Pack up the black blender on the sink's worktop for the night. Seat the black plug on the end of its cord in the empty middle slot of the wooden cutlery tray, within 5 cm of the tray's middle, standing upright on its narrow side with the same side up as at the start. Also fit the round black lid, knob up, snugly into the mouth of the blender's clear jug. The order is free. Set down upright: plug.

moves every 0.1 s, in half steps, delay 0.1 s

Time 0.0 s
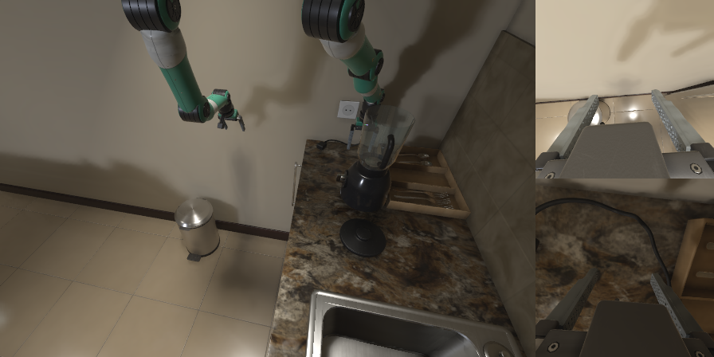C542 R603674481500600500598500479080e575570448 L460673526510588547598500479080e441601440

hold
R500496500e500494500 L500494500
R500482500e500482500 L500482500e500482500
R500464500e501460502 L500464500e500464500
R500444500e506436508 L500446500e499450498
R500432500e506426508 L500432500e499444498
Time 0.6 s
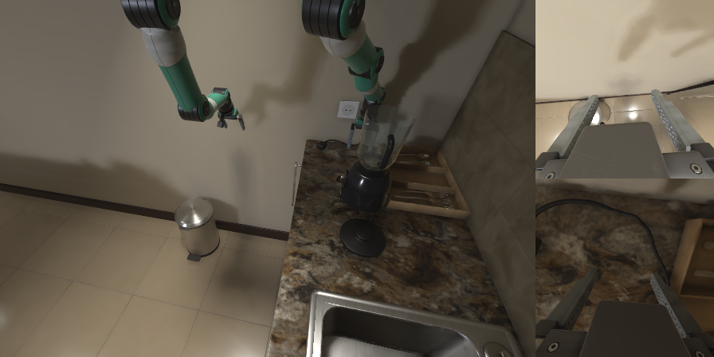C542 R603672481500600500598500479080e575567448 L460671526510588547598500479080e441599440

R500430500e505428506 L500430500e499440498
R499432498e502434504 L500434500e499440498
R496438497e500440500 L500440500e500438500
R499450498e493458490 L500452500e502438504
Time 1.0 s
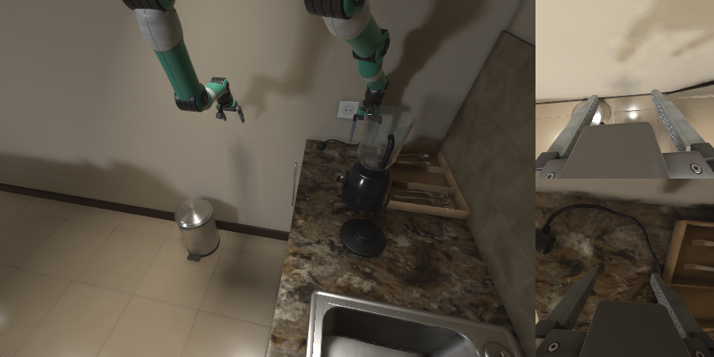C542 R603661481500600500598500479080e576556449 L460660526510588547598500479080e441590439

R499468498e493476490 L500468500e502456504
hold
hold
R501498502
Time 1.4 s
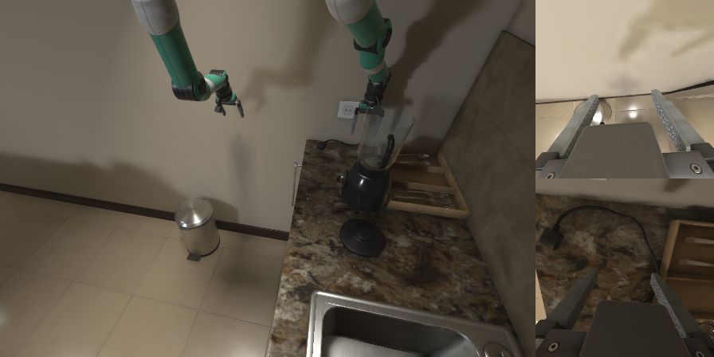C542 R603655481500600500598500479080e575550448 L460654526510588547598500479080e441582440

hold
hold
hold
R510508520510506493500 L473504495503490501500
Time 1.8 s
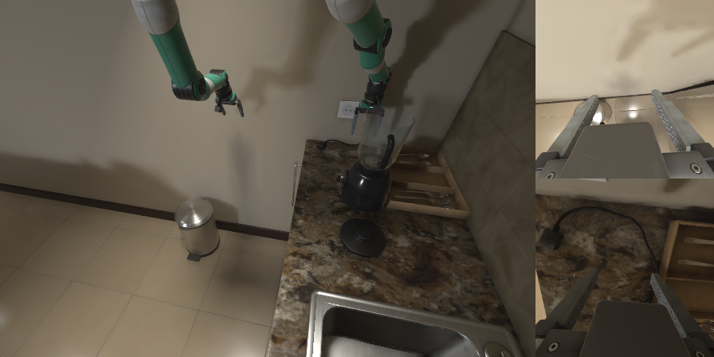C542 R603655481500600500598500479080e575550448 L460654526510588547598500479080e441582440

R517518538518512487500e477540480 L443508488503478501497
R504528538520520486500e470548479 L403514475504462503500
R486536529517524489500 L377520463504450504495
R471538523517530494500e456554475 L364522447504442507500
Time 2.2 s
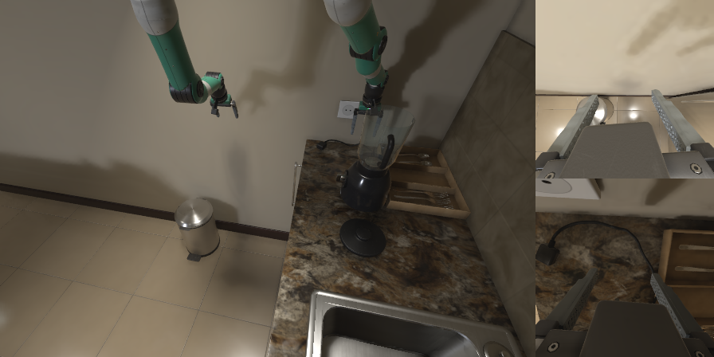C542 R604657486506600507596496472080e573555446 L450655524504587549600501492080e440583437

R465536524520536495500e449562465 L361522435502438508500
R465532529525544496500e442570455 L363520423500438509500
R465526529530554496500e442566451 L366518415500438509500
R466518526536564500500e439568441 L372516405502438508495
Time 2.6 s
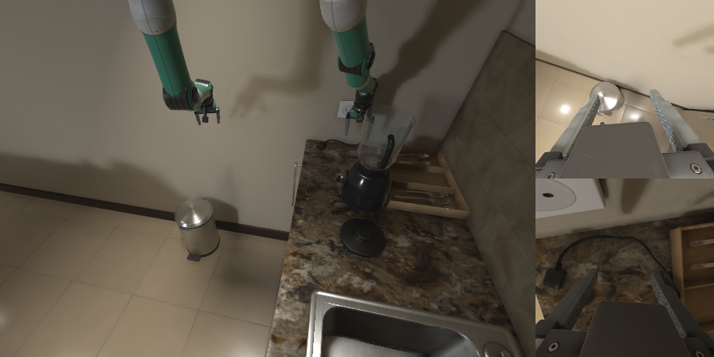C542 R599663490511598516588498453080e565563441 L428658514484586548597504524075e437584428

R466510521539572503500e437566431 L376510399503438510494
R465502511545578509500 L383506391504438509500
R461498497546582513500 L387502386505438511500
R451498473547582519500 L395496378506438513500
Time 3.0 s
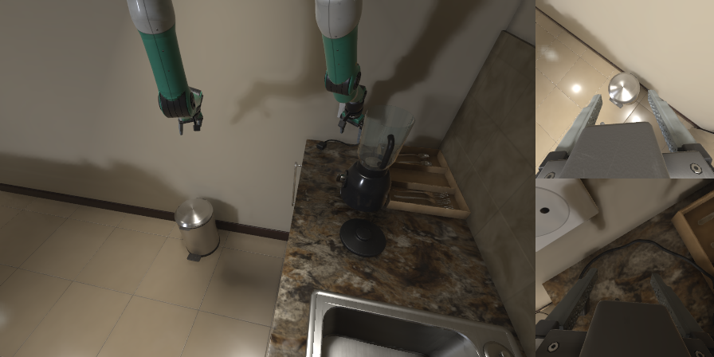C542 R594665493519593531563512424080e555574432 L409660498466585541583507555069e437585418

R439500450546578522500 L402492375509438513496
R429498426544576525500 L410486368512438514500
R426494410543572528500 L417482365512436516500
R430484405541568529500 L426476360514438515500
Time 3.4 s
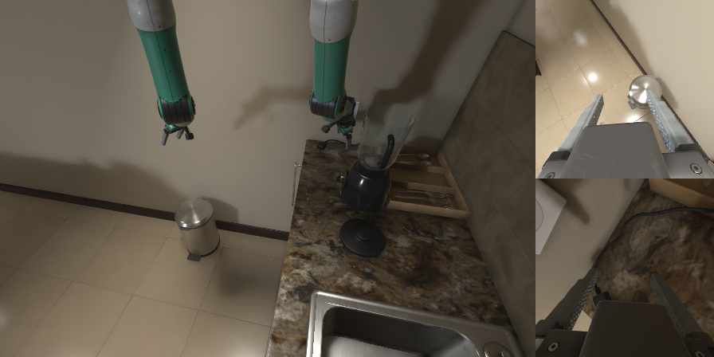C542 R584665485525587543524538411080e543583414 L393659478448580530559508580065e440584408

R439472405541564529500 L434470359515438517496
R450458413538560528500 L446464355518438518500
R457448419538556526500 L457462360517440521500
R466442428535552525500 L471466383515452517500
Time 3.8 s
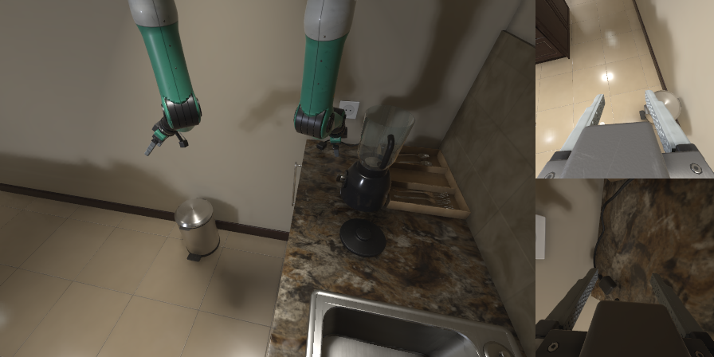C542 R574660470529580552485557419080e531584392 L383654456434573516528504596061e446581398

R472442436533546522500 L480474414511464513500
R483456457523532515500 L488484448506480508500
R493474477
hold
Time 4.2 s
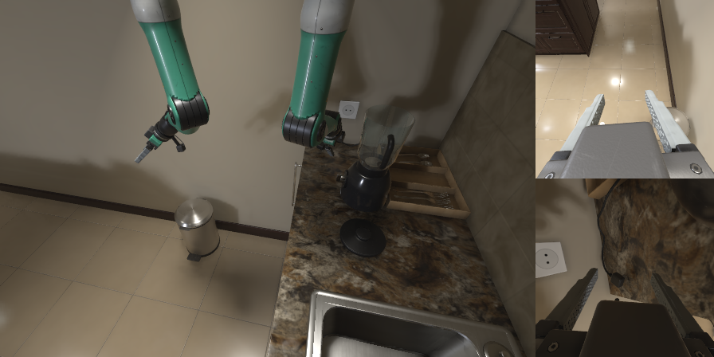C542 R570652460533575557461566436080e523580377 L379650442427567507509500600061e453578393

hold
R500500500
hold
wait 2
B500500502
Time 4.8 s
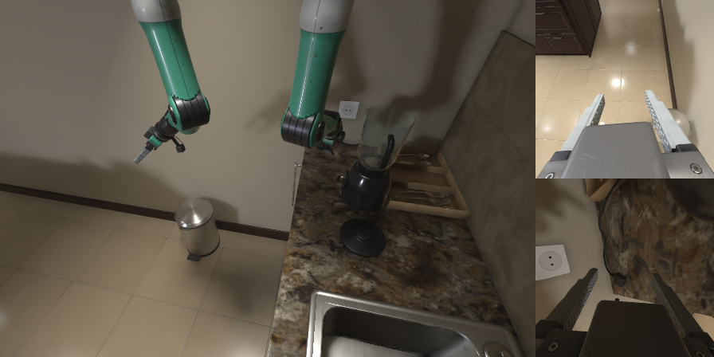C542 R570651460534574558460567437080e522580376 L379650441426567507509500600061e453578393

B500501506
B500501513
B501502520
L502500499 B501503528
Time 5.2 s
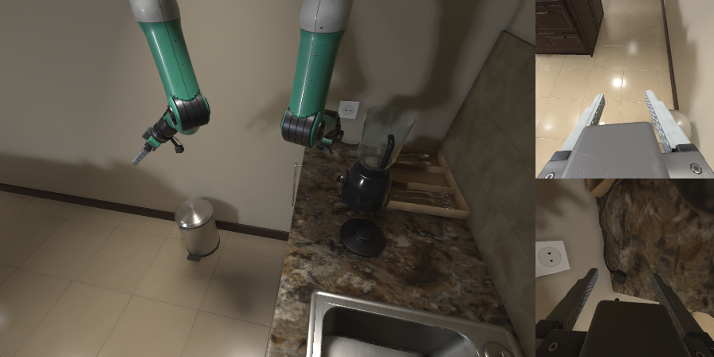C542 R568651462532574559462567436080e522580376 L378650439426567505506500600061e453578393

B501504535
B501504541
B502505547
B502506553
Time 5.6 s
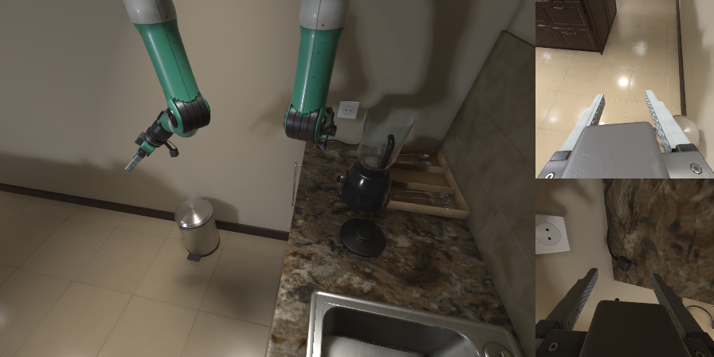C542 R561651471526574562468567433080e524580381 L374650428426567497496499600061e454578390

B502507559
B502507564
B502507569
B502508574
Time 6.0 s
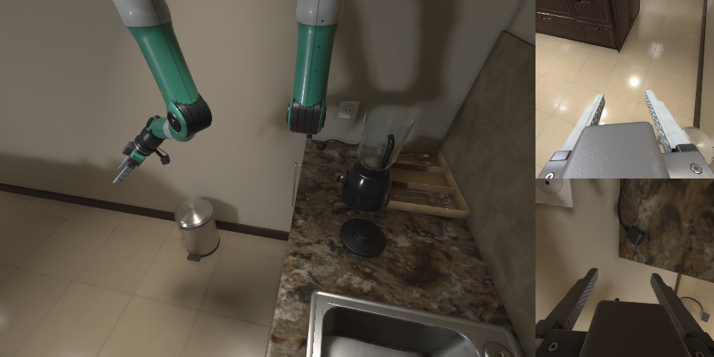C542 R546651485515574565481567428080e525580389 L370650410427567485479499598061e455578386

B502508577
B502509580
B502509583
B502509586
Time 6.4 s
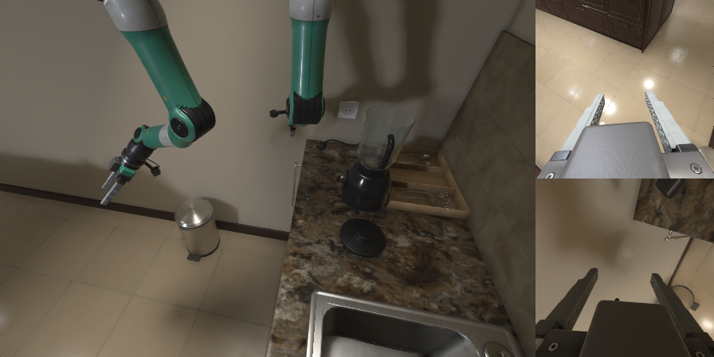C542 R524651498500574567497567426080e526580399 L370650385433567469457499590061e457578381

B502509587
B502509588
B503510588
B503510588
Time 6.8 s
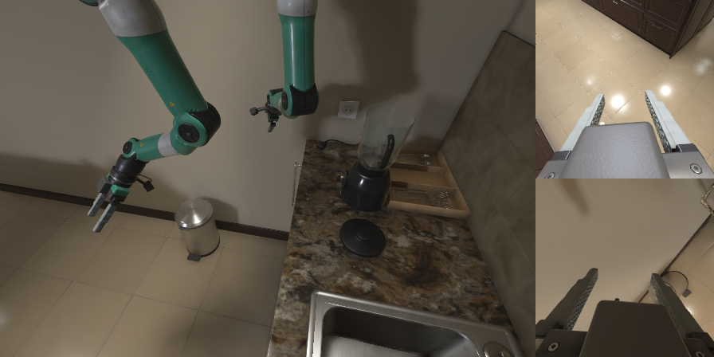C542 R497651506483574565516567427080e524580411 L376650358443567453436499577061e462578377

B502509588
B502509587
B502509584
B502509581
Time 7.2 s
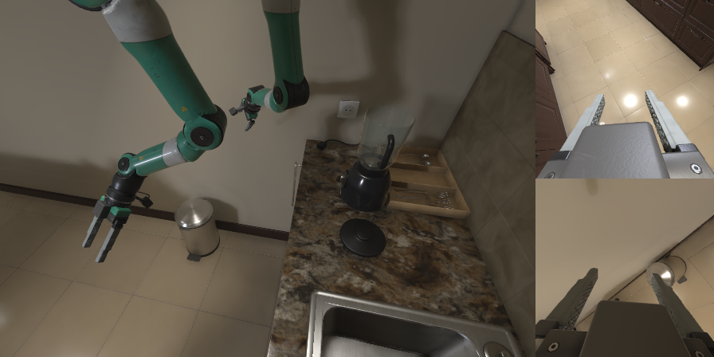C542 R469651507468574558534567434080e518580422 L388650334457567440419499558061e467578373

B502508578
B502508575
B502508571
B502507567
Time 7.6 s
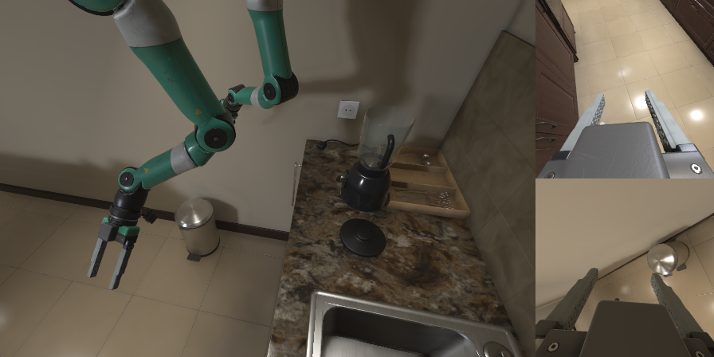C542 R444651503455574550548567443080e511580431 L404650316471567432408499539061e472578371

B502506561
B502506556
B502506550
B501505544
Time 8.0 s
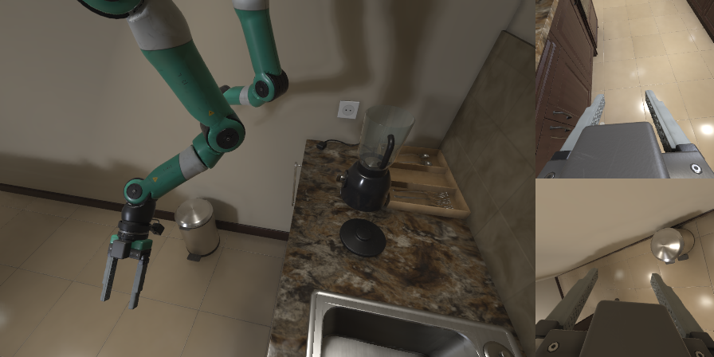C542 R426651495447574541557567452080e504580436 L419650304483567428402499522061e477578371

B501504537
B501503530
B501502523
B500501516
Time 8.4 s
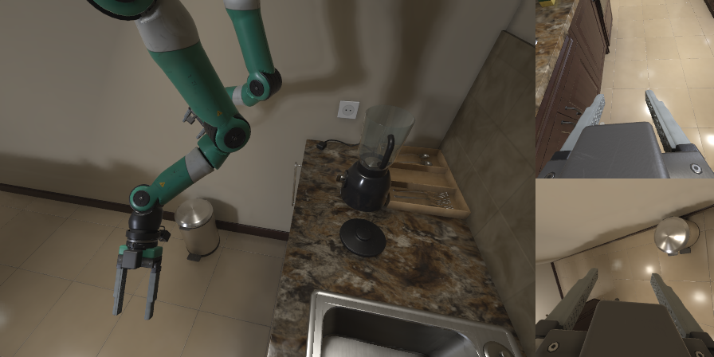C542 R416651489443574536561567458080e499580439 L429650298491567426401499512061e479578371

B500501509
B500500504
B500500505
B501499510
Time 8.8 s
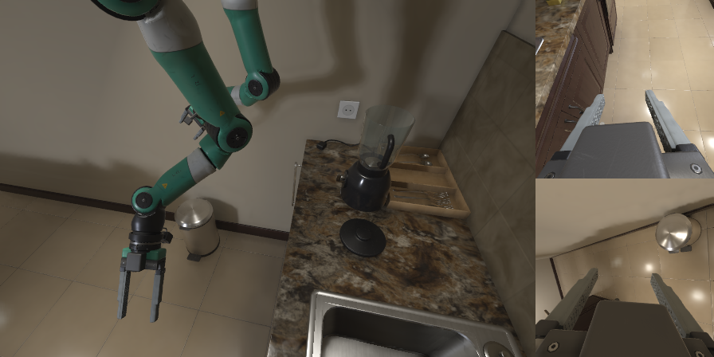C542 R414651488442574534562567460080e498580439 L431650297493567426400499509061e480578371

B501498516
B501497522
B501497528
B502497534
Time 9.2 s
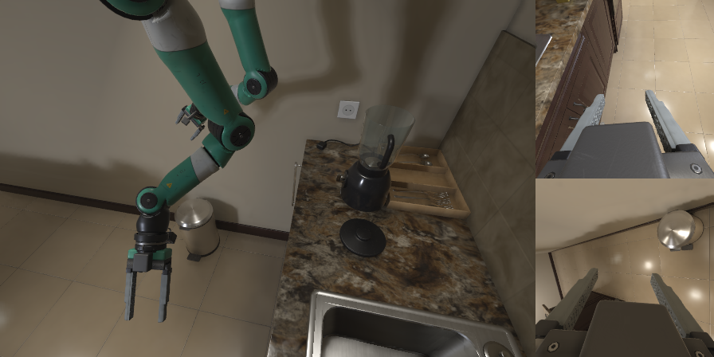C542 R410651486441574531564567463080e496580441 L437650297496567426400500504061e481578372

B502496540
B502495545
B502494550
B502494554
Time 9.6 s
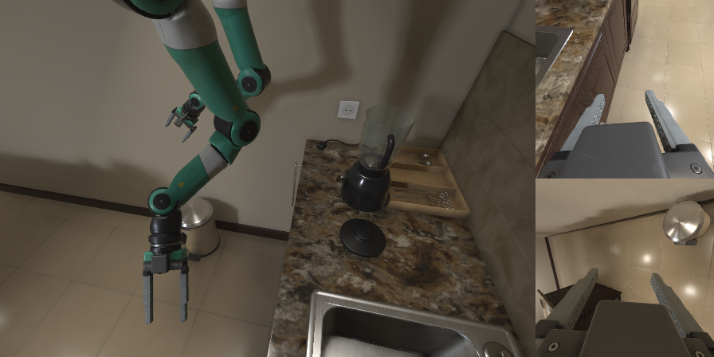C542 R400651481438574524568567471080e491580447 L449650296505567426400500493061e484578376

B503493559
B503493564
B503493568
B503492571
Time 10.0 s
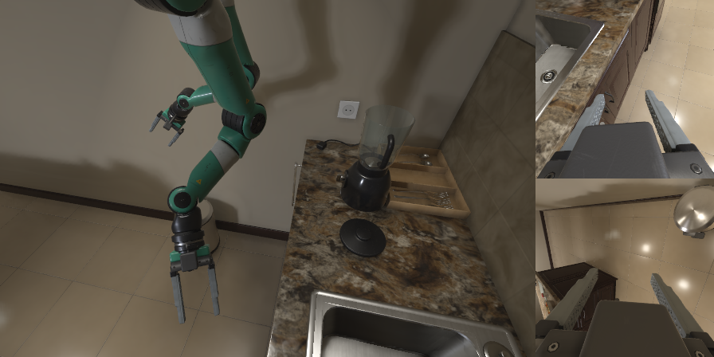C542 R386651472434574513572567483080e483580453 L467650298518567428403499475061e488578383

B504492575
B504491578
B504491581
B504491583
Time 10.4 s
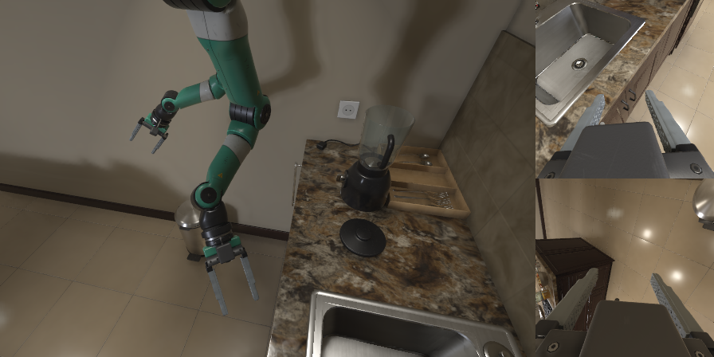C542 R373651456433574498574567499080e471580460 L489650305533567434411499455061e491578392

B504491586
B504491588
B504490589
B505490589
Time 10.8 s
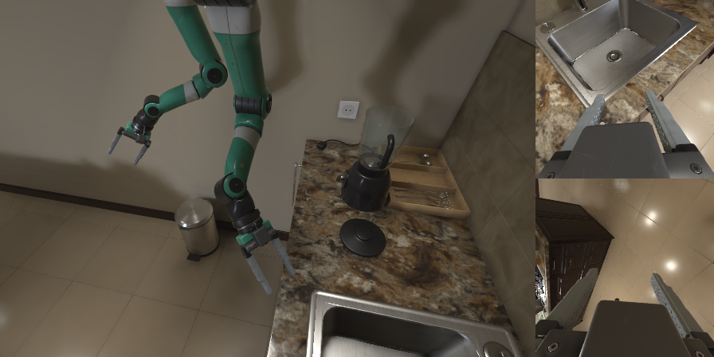C542 R361651436436574482572567518080e456580464 L512650318549567444425499434061e492578403

B505490589
B505490590
B504490590
B504490589
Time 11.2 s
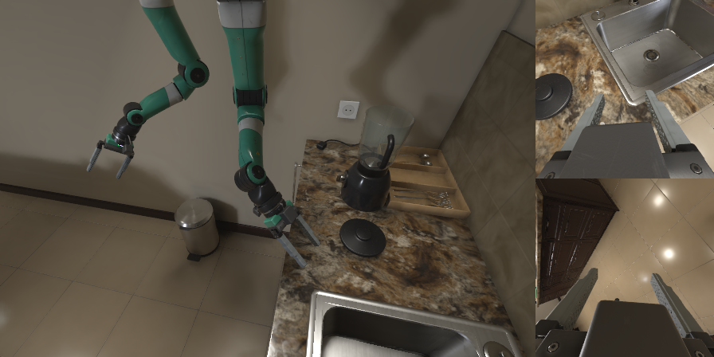C542 R355651413443574466565567536080e440580464 L531650338561567458444499417061e490578415

B504491588
B505491586
B504491584
B504491582
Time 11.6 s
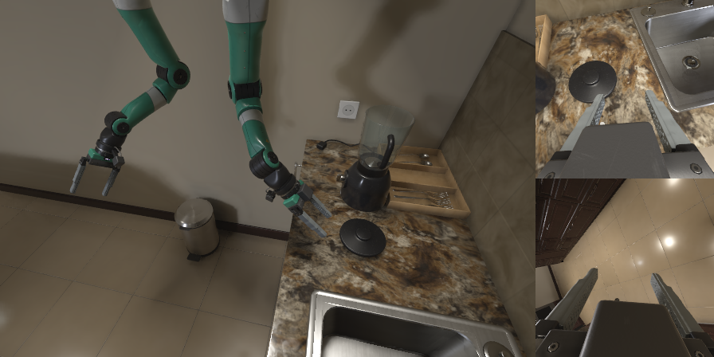C542 R355651389453574452554567551080e424580460 L544650361570567475467499406061e485578425

B504491580
B504491577
B503492573
B503493570
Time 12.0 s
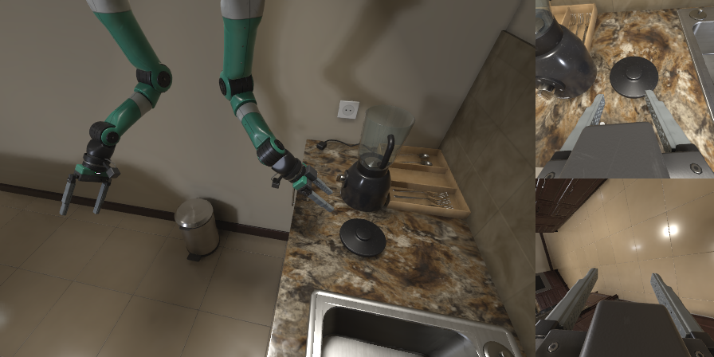C542 R360651369465574443541567562080e411580453 L551650384574567492489499401061e479578433

B503493566
B503493562
B503493557
B503494552
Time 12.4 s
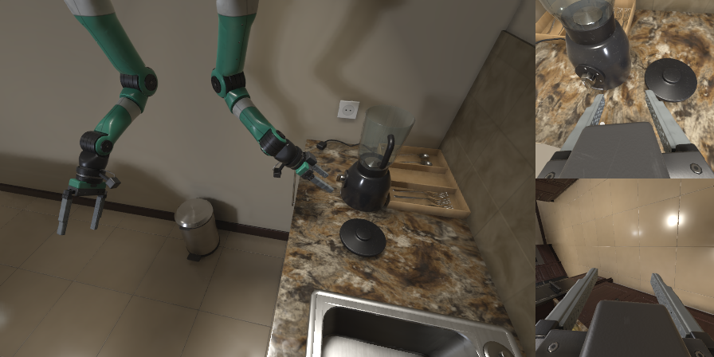C542 R368651353476574437529567569080e402580446 L552650404574567506508499400061e472578439

B502495547
B502496542
B501496536
B501496531
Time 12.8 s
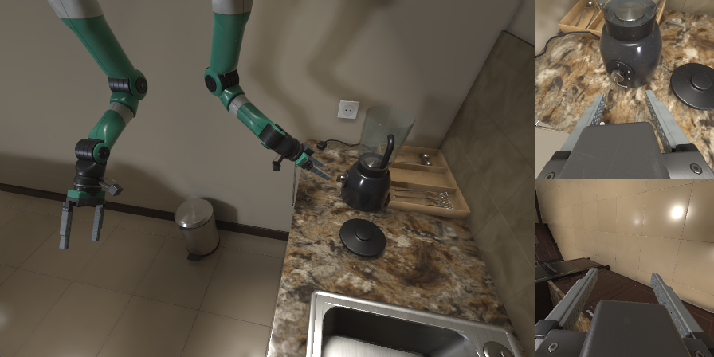C542 R375651343485574435519567572080e396580439 L551650418573567516521499402061e467578442

B501497525
B501498520
B501499514
B500499508
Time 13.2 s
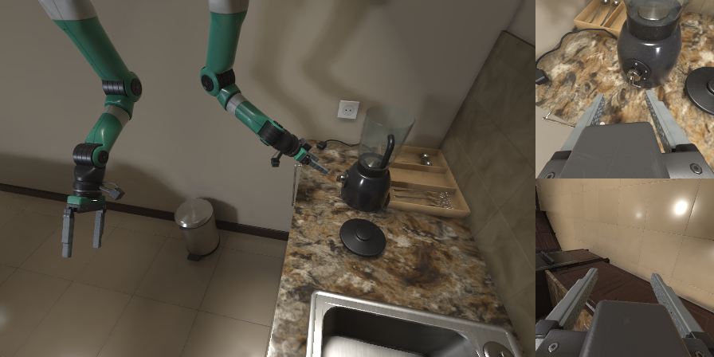C542 R379651338490574434514567573080e393580435 L550650425571567521528499404061e463578443

B501500505
B502504511
B504509524
B506513540
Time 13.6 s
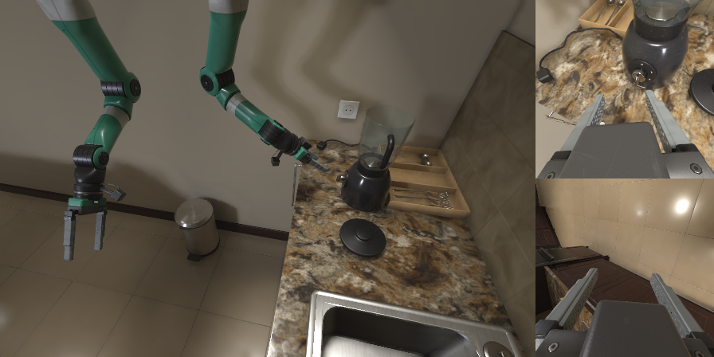C542 R382651336492574434512567573080e393580433 L550650428571567523531500405061e463578444

B507517553
B509521563
B510524571
B510525576
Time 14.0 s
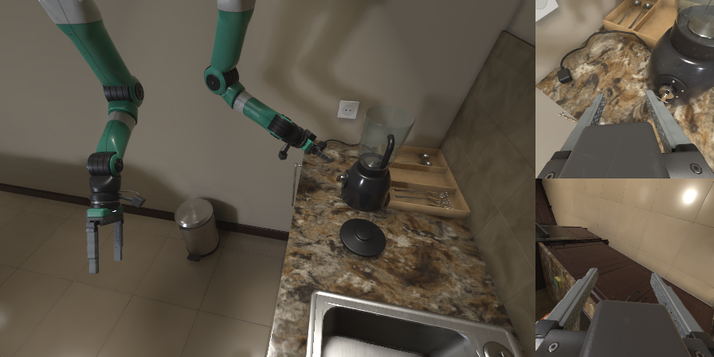C542 R404651327502574433501567574080e398580425 L555650444566567533545500411061e466578445

B510526578
B510525577
B510524573
B509522566
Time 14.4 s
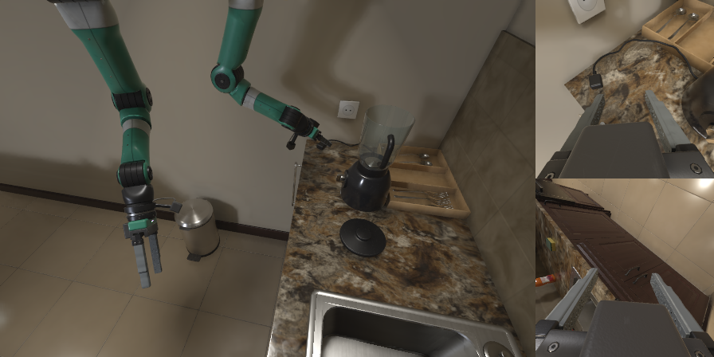C542 R436651319517574435484567573080e409580414 L557650467557567547564499423061e470578449

B508519557
B507515545
B505510532
B502505518
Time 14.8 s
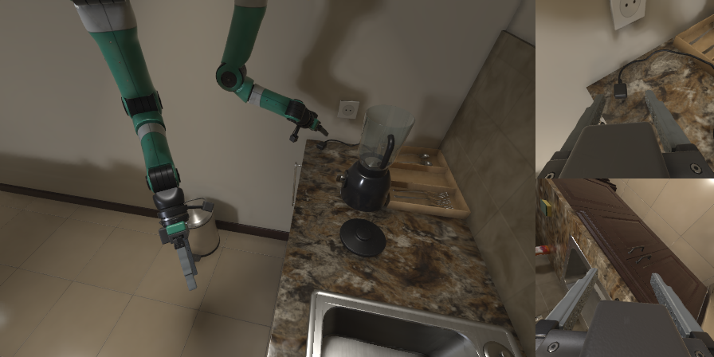C542 R459651318527574439473567569080e418580407 L556650483549567555575499434061e473578452

hold
hold
hold
hold
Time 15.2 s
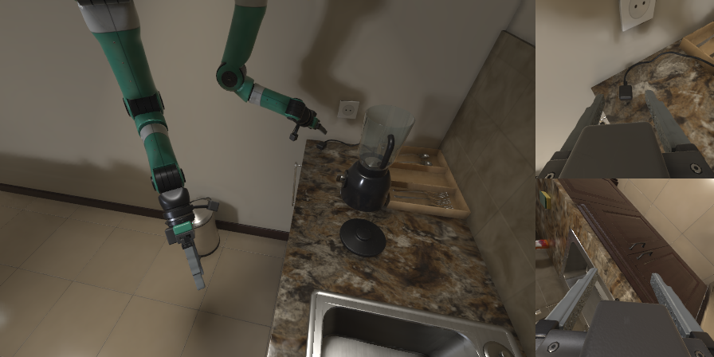C542 R461651318528574439472567569080e420580406 L555650485548567557576500436061e473578452

hold
L507520510
L514544520500502500497
L525574532
L530592539500504500500
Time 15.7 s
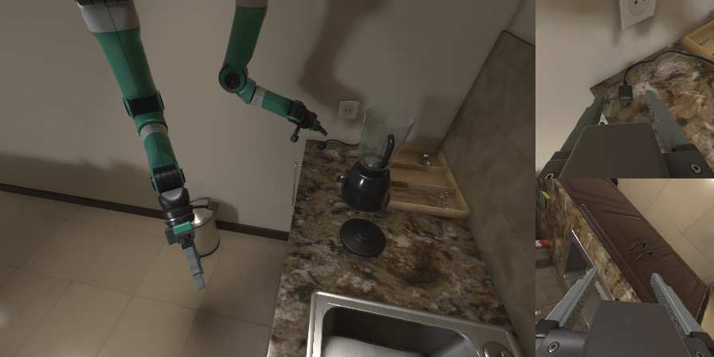C542 R461651318528574439472567569080e420580406 L557654487548567557576500435058e475579451

L530590539
L524576530500504500500
L516548519
L506526508
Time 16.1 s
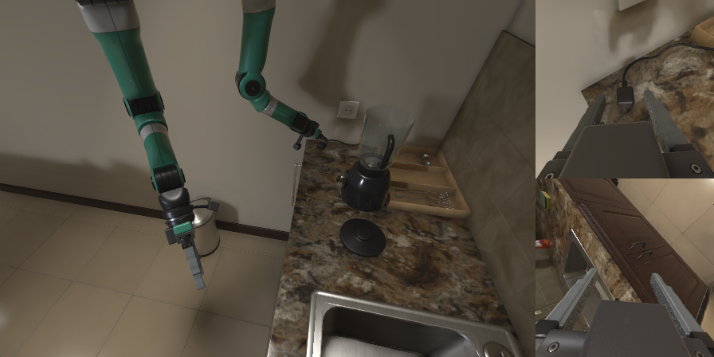C542 R461651319528574439472567569080e420580406 L561667493550566556575500434058e488583446

hold
hold
hold
hold
L509516509
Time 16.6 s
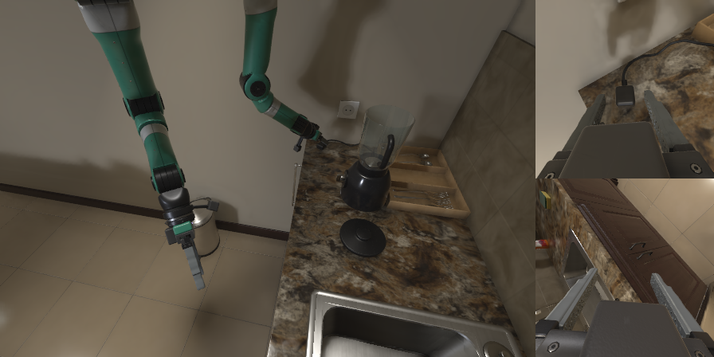C542 R461651318528574439472567569080e420580406 L562669493550567556575500433058e491583447

L516530519
L521542525
L519542524
L512532516
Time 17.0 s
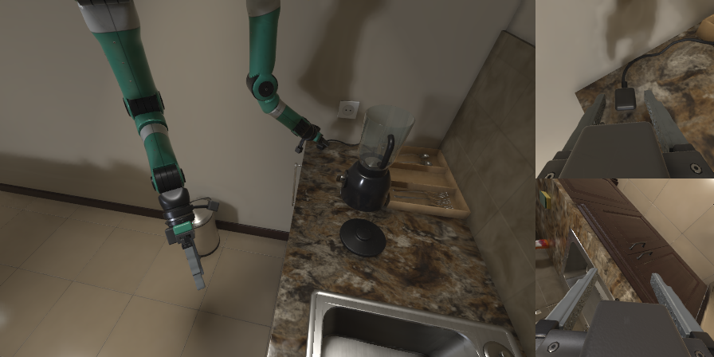C542 R461651318528574439472567569080e420580406 L564674496550566556575500434058e497584448

hold
hold
L500504500499500503460
L500502500499500503460
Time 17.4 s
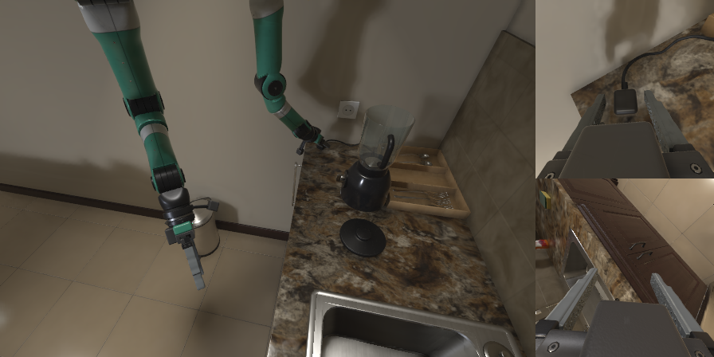C542 R461651318528574439472567569080e420580406 L565677498550566556575500434058e503585450

L502500499500500500460
L502500499500500500462
hold
L500500500
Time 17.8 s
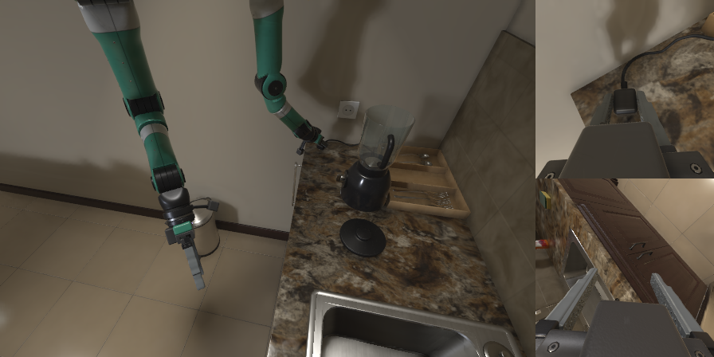C542 R461651318528574439472567569080e420580406 L565677498549567556575500434035e504585450

hold
hold
L502476499
L508450498500502500500
L530422489502512499500
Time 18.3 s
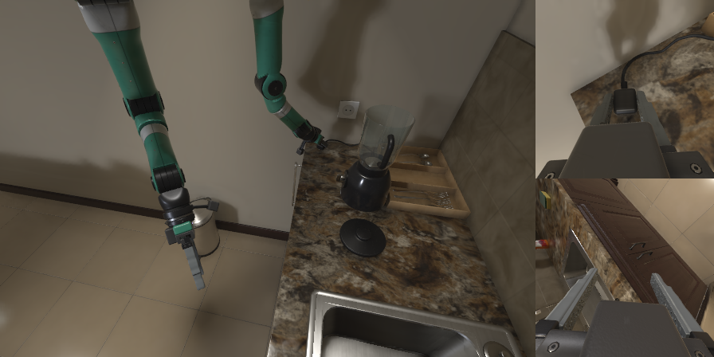C542 R461651318528574439472567569080e420580406 L565676498549567556575500434035e503585450

L559402480503526496500
L583394470503538496500
L596394463502546495500
L606398456502548495500
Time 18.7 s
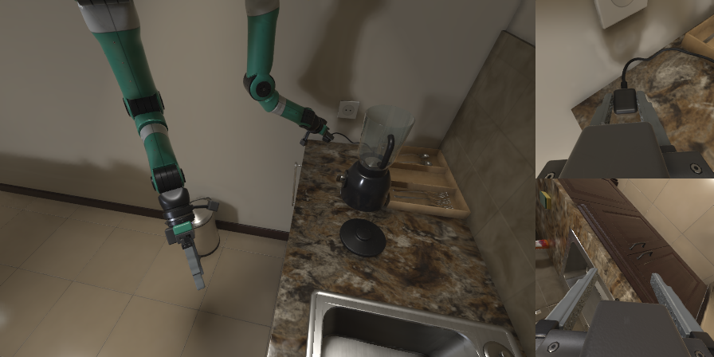C542 R461651318528574439472567569080e420580406 L572663495554567551568500427035e494584447

L612404451504548494500
L617412444503544496500
L619422438501542497500
L621428433499538498500
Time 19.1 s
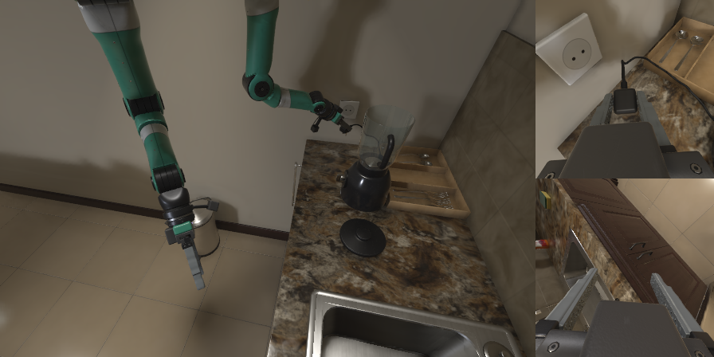C542 R461651318528574439472567569080e420580406 L589648488567565537548500412035e494584447

L622434430499536498500
L623440428500536500500
L624448425500538500500
L625458424498538501500
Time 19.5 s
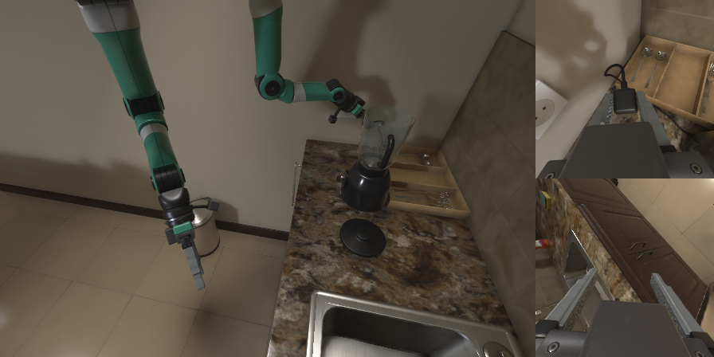C542 R461651319528574439472567569080e420580406 L608637478573564523530501405035e505585450

L628466425498536501500
L629476427502532504500
L629486427503530505500
L628496430504526507500
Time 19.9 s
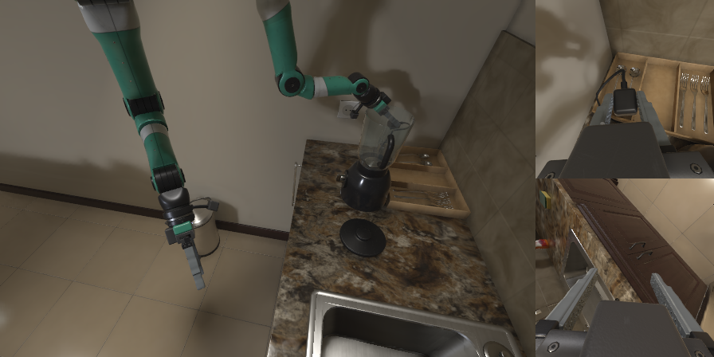C542 R461651319528574439472567569080e420580406 L628631466576565509511501401035e522583453

L623502432503524505500
L601506443503520505500
L577506457502514504500
L546506475502508504500
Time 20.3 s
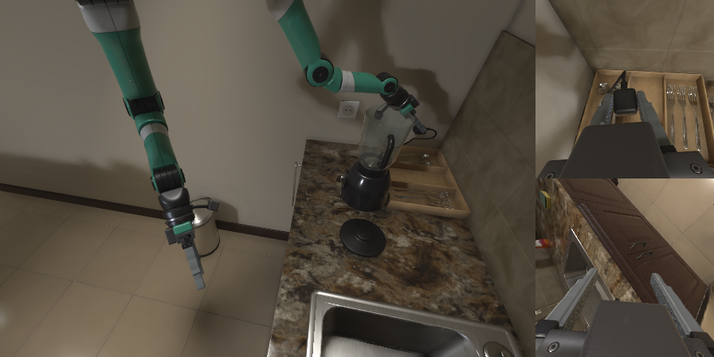C542 R461651319528574439472567569080e420580406 L648631455574567500497503400035e543574452

L522504487501504502500
hold
hold
hold
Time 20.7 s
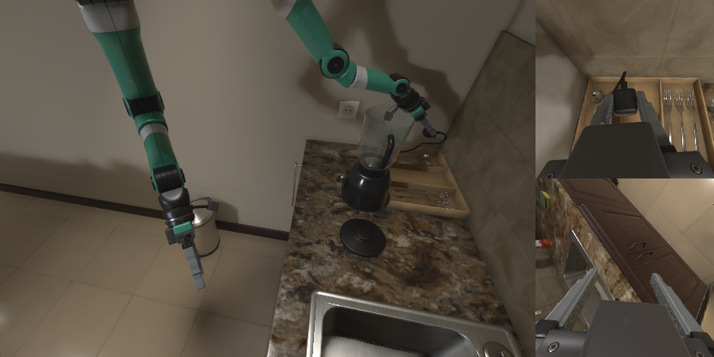C542 R461651318528574439472567569080e420580406 L654632452573568498493504400035e551568452

hold
L507482492497506495500
L516464483496512488500
L527442469493518481500
L534428461492524475500
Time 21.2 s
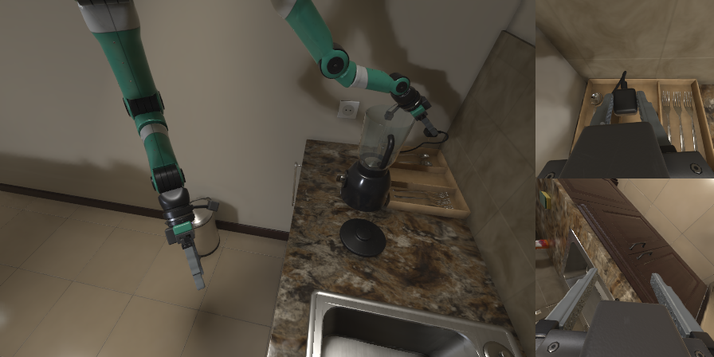C542 R461651318528574439472567569080e420580406 L654630451574567495491503400035e551569452

L538418454491526473500
L537416457491526473500
L532428462493522477500
L524444472494518483500
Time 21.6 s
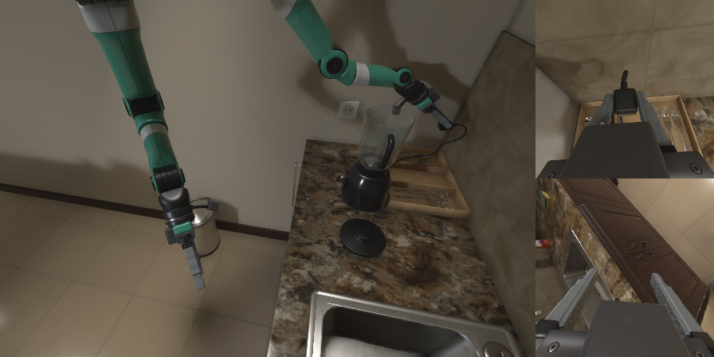C542 R461651318528574439472567569080e420580406 L660618444581556483478501402035e551569453

L515466481496510488500
hold
hold
hold
